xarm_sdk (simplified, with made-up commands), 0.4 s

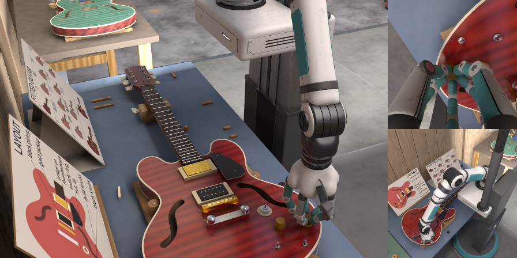R 168 569 93, 0 0 -100, 25 -97 0, 18, tips 0 -16 146, 15 -5 145, 9 14 146, -10 15 146, -17 -5 146. Base. Camera 634 1133 802, -29 -78 -56, -93 36 -3
arm.set_servo_cartesian([167.9, 569.2, 93.4, -179.9, 0.1, 14.7])
arm.set_gripper_position(98)
arm.move_thumb(0.0, -16.2, 145.8)
arm.move_index(15.3, -4.7, 145.4)
arm.move_middle(9.2, 14.3, 146.4)
arm.move_ring(-10.3, 14.8, 146.4)
arm.move_little(-16.9, -5.2, 146.0)
base.move(0.0, 0.0, 0.0)

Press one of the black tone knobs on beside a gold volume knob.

arm.set_servo_cartesian([194.3, 548.1, 180.2, -179.7, 0.0, 13.5])
arm.set_gripper_position(143)
arm.move_thumb(0.0, -20.6, 145.8)
arm.move_index(19.5, -6.8, 145.8)
arm.move_middle(12.3, 17.2, 146.4)
arm.move_ring(-11.9, 17.4, 146.4)
arm.move_little(-19.5, -6.3, 146.1)
base.move(0.0, -0.1, 0.0)
